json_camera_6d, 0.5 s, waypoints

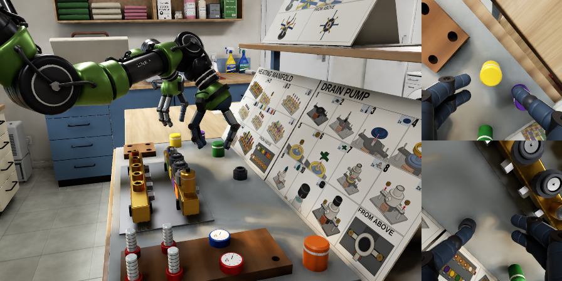R 9 5 857, 2 96 29, -95 -8 31, 50, tips 0 -34 145, 12 33 147, -12 33 147. L -123 -71 1146, 2 95 30, 58 -26 77, 54, tips 0 36 145, 12 -35 146, -12 -35 146. Base. Camera 377, -2 -95 -30
{"right": {"position": [0.009, 0.005, 0.857], "rotation": [-0.321, 0.282, -0.904, -0.947, -0.076, 0.312], "gripper": 0.050, "thumb": [0.000, -0.034, 0.145], "index": [0.012, 0.033, 0.147], "middle": [-0.012, 0.033, 0.147]}, "left": {"position": [-0.123, -0.071, 1.146], "rotation": [-0.815, -0.154, 0.558, 0.579, -0.257, 0.774], "gripper": 0.054, "thumb": [0.000, 0.036, 0.145], "index": [0.012, -0.035, 0.146], "middle": [-0.012, -0.035, 0.146]}, "base": [0.000, 0.000, 0.000]}

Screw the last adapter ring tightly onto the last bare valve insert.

{"right": {"position": [0.079, 0.021, 0.879], "rotation": [-0.092, 0.299, -0.950, -0.996, -0.006, 0.095], "gripper": 0.050, "thumb": [0.000, -0.034, 0.145], "index": [0.012, 0.033, 0.147], "middle": [-0.012, 0.033, 0.147]}, "left": {"position": [-0.123, -0.071, 1.147], "rotation": [-0.814, -0.154, 0.560, 0.580, -0.256, 0.773], "gripper": 0.054, "thumb": [0.000, 0.035, 0.145], "index": [0.012, -0.035, 0.146], "middle": [-0.012, -0.035, 0.146]}, "base": [0.000, 0.000, 0.001]}
